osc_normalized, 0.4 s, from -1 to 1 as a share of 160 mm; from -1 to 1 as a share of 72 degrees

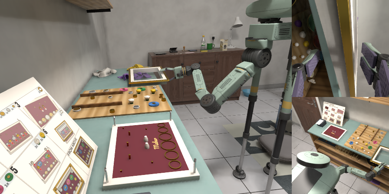R 691 -383 27, 94 -29 -19, 18 -6 98, 72. Base. Camera 934 1009 383, -7 -93 -35, -99 9 -5

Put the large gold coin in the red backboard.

[-0.111, 0.049, 0.071, 0.075, 0.207, -0.074, -0.18, 0.000, 0.000, 0.000]
